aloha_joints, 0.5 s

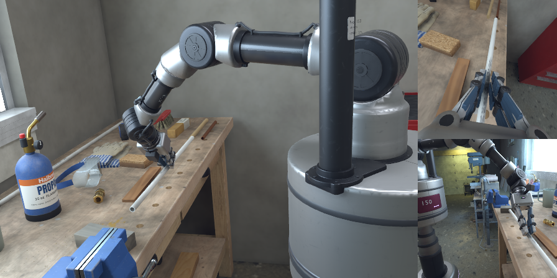R joints -24 78 59 114 -48 -61, 711 118 72, 50 -51 -70, -72 -69 0, 15. Torso joints 216. Camera -474 640 549, 82 -48 -31, -52 -85 -8
[-0.426, 1.353, 1.023, 1.996, -0.836, -1.067, 0.12, 0.216]

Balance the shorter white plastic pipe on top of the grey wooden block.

[-0.426, 1.299, 1.059, 2.015, -0.848, -1.091, 0.00, 0.216]
